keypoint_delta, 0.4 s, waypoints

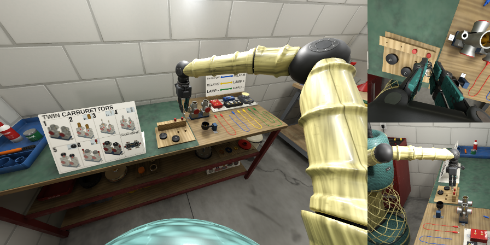R -1 422 665, -1 100 0, 96 0 28, 17. Camera 592, 0 63 78, 100 0 0

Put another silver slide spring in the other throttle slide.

R581457629504500502495500500
